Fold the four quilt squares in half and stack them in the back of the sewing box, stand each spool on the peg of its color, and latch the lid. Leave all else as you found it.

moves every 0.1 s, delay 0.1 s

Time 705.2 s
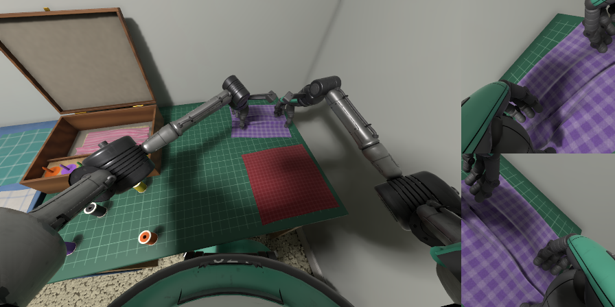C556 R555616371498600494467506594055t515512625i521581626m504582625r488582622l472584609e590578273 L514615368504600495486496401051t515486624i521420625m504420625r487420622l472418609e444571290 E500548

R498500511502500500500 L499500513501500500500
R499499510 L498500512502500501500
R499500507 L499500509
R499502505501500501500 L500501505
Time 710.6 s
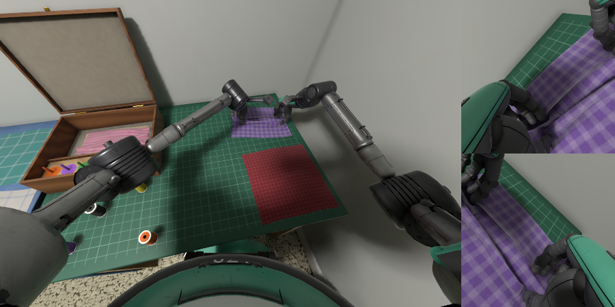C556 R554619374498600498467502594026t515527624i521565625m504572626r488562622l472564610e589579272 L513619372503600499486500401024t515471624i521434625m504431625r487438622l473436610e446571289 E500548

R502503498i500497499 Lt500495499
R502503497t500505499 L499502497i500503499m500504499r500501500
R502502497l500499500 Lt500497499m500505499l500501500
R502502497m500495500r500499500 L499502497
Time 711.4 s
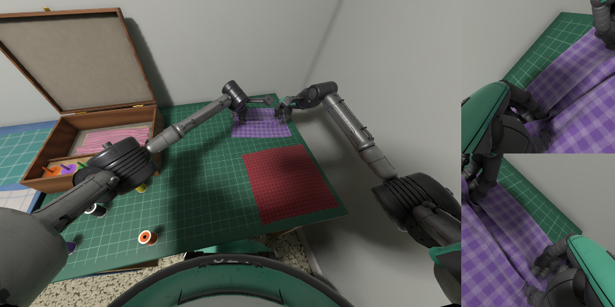C556 R555619372498600497467502594016t516534623i521562624m504567625r488561622l472563610e590579271 L513619371503600499486500401014t515465622i521437625m504435625r487439622l473437610e445572289 E500548

Rr500499500l500498500 L500501497i500501500l500501500
R501501498m500497500r500499500 L500502497m500502500
R501501498t500501500i500499500r500498500 Li500502500r500501500
Rm500497500 L500501498
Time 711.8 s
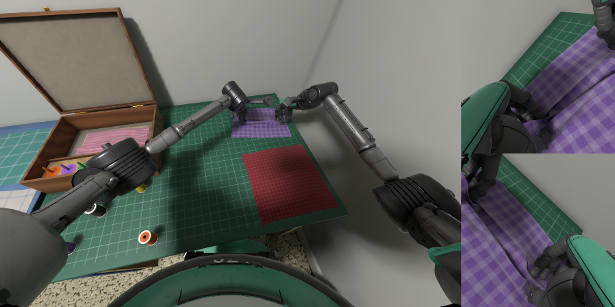C556 R555619371498600497467502594012t516535623i521560624m504565625r488560622l472561610e590579271 L513619370503600499486500401013t516464622i521437625m504435625r487440622l473438610e444572289 E500548

Rt500501500i500499500l501499500 L500502498
R500502499t500501500i500499500r500499500 Lt500499500m500502500l500501500
Ri500498500m500497500l500498500
Rt500501500r500499500
Rt500501500 Lm500503500r500501500
Rt500502500i500499500m500496499r500499500 Li500501500
Ri500499500r500499500l500499500 L500501499
Rr500499500 Lt500499500
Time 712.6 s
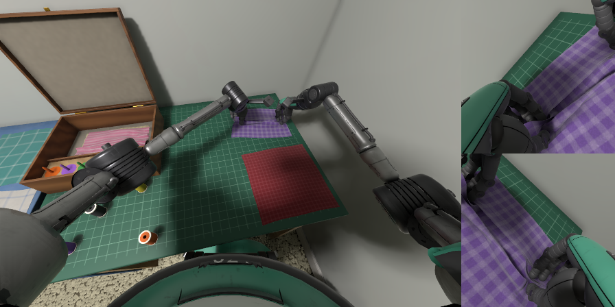C556 R555619371498600497467502594007t516538623i521558625m504563625r488557622l472558610e590579271 L513619370503600499486499401011t516463622i521439625m504437625r488441622l473439610e444572289 E500548

Rt500501500i500498500m500496500r500498500l500498500 Li500501499l500501500
Lr500501500
Rt500502499 Lt500499500i500501500m500502500
Ri500498499m500496499r500499500l501499500
hold
Li500502500m500502500l500501500
Lt500499500r500501500
Lm500503499
Ll500501500
Lt500499500r500501500
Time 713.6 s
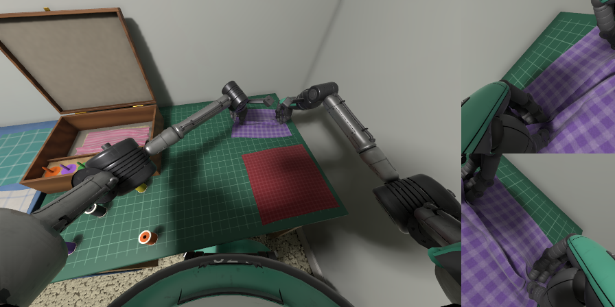C556 R555619371498600497467502594003t516540622i521556624m504560625r488554622l473556610e590579271 L513619370503600499486499401007t516461622i521441625m504438625r488443622l473441609e444572289 E500548

Li500501499
R501501499 Lm500501500
hold
hold
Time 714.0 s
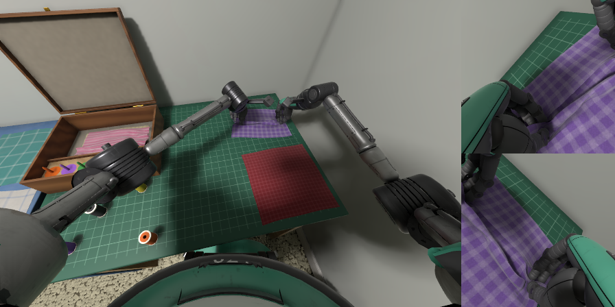C556 R555619371498600497467502594003t516540622i521556624m504560625r488554622l473556610e590579271 L513619370503600499486499401005t516461622i521441624m504440624r488444622l473442609e444573288 E500548

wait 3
Rt500501500 Lt500499500i500501500
Rt500502500 Lt500498499m500501500
Ri500498500
Ll500501500
Rm500499500r500499500l500499500
R500500500t500502499
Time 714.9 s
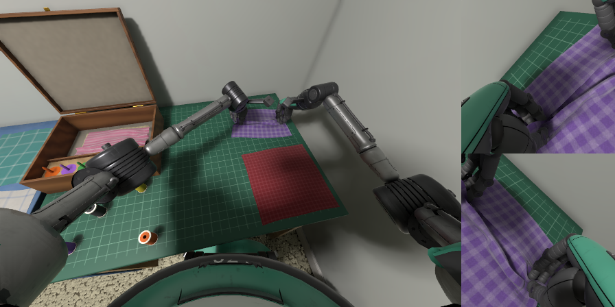C556 R555619371498600497467503594001t516541622i521556625m504558625r488554622l473556610e590579271 L513619370503600499486499401003t516459622i521442624m504440624r488444622l472442609e444572288 E500548

Rm500498499
Ri500497499r500499500
Rm500499500
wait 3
L500500500
hold
hold
R500498499 L500498499
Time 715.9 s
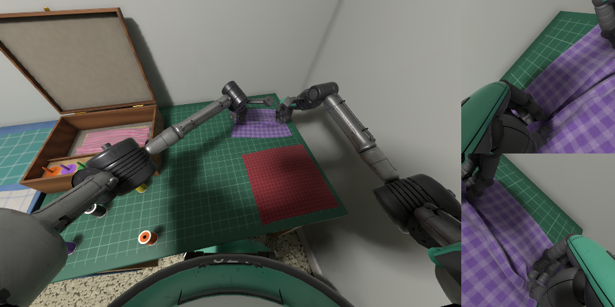C556 R555619371498600497467503594000t516541622i521555625m504557625r488553622l473555610e590579271 L513619370503600499486499401003t516459622i521442624m504441624r488444622l472443609e444572288 E500548

R500497499 L500497499
R500496500 L500496500
R500496500 L500496500i500501500
R500496500 L500496500
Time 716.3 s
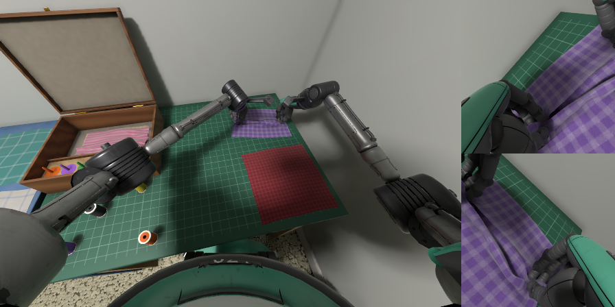C556 R555618371498600496467503594000t516541622i521555625m504557625r488553622l473555610e590579271 L513618370503600498486499401002t516459622i521442624m504441624r488444622l472443609e444572289 E500548

R500496500 L500496500
R500496500 L500496500r500501500
R500496500 L500495500
R500494500t500502500 L500494500
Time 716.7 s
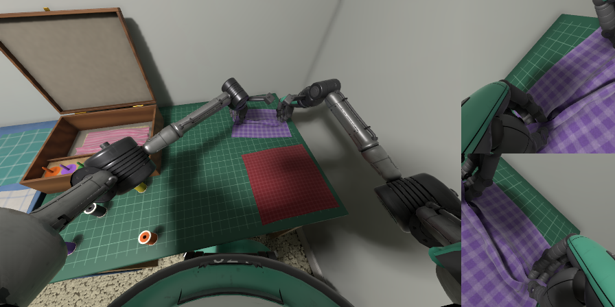C556 R555616371498600497467503594000t516541622i521555625m504557625r488553622l473555610e591579271 L513616370503600499486499401002t516459622i521443624m504441624r488444622l472443609e444572289 E500548

R500492500 L500493500
R500491500 L500492500
R500491500t500503500m500499500l500499500 L500491500
R500492500t500503499 L500491500
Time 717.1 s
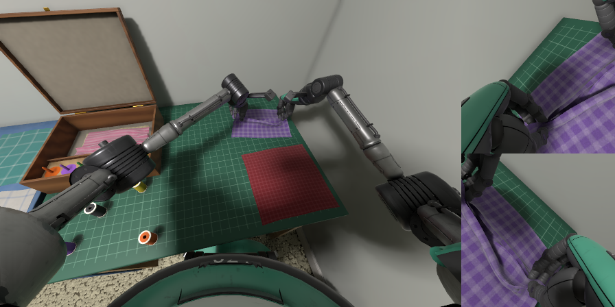C556 R555613371498600497467503594000t516541623i521555625m504557625r488553622l473555610e591578272 L513613370503600499486499401002t516459622i521443624m504441624r488445622l472443609e443571289 E500548

R500492499r500499500 L500492500
R500492499i500496499m500499500l500499500 L500492499
R500492500 L500492499
R500495500 L500495500
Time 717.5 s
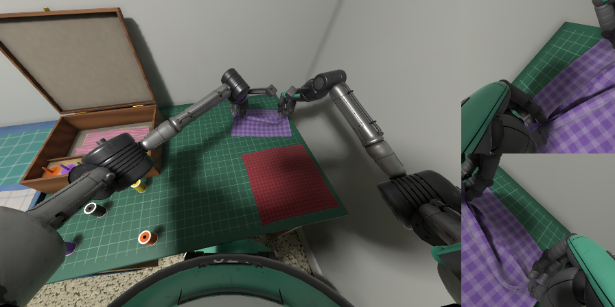C556 R555610371498600497467503594000t515541623i521555625m504555625r488552622l473554610e591577272 L513609370503600499486499401002t516459622i521443624m504441624r488445622l472443609e443570290 E500548

hold
hold
hold
hold
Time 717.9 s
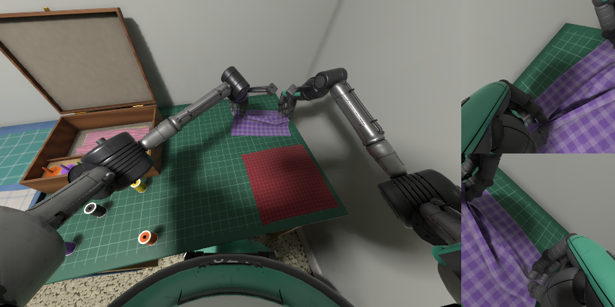C556 R555609371498600496467503594000t515542623i521555625m504555625r488551622l473553610e592577272 L513609370503600499486499401002t516459622i521443624m504441624r488445622l472443609e443570290 E500548

hold
hold
Rt501504499
hold
hold
Rr500499500
Rm500499500
hold
hold
Rl500499500
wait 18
R500496500 L500496500
R500493500501500500500 L500493500501500500500
R500489500 L500489499
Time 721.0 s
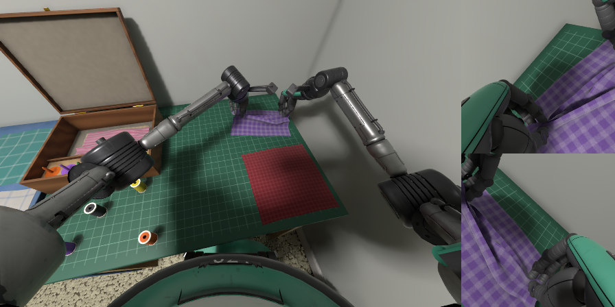C556 R555608371498600497467502594000t515542623i522555625m504554625r488551622l472552610e592577272 L513608370503600499486499401002t516459622i521443624m504441624r488445622l472443609e443570290 E500548

R500486499502501500500 L500486499502500501500
R500482499502501501500 L500482499
R500481499502501501500 L500480499502501501500
R500480499502501501500 L500480499502501500500
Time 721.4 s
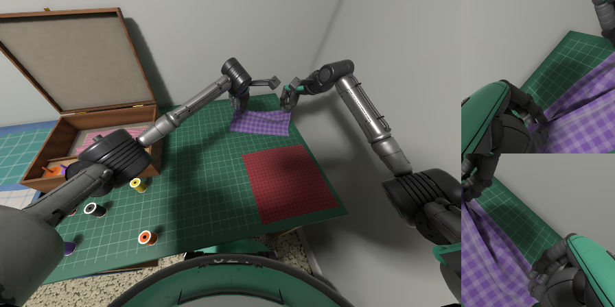C556 R555601371497600500468499595000t515542623i522555625m504554625r488551622l472552610e593575272 L513600370502600502486502401002t516459622i521443624m504441624r488445622l472443609e442568291 E500548

R500480498502501500500 L500480499502500500500
R499480499502501500500 L500479499502500501500
R499480499502501501500 L500479499502501501500
R500480498503501501500 L500480498503501501500e496492504
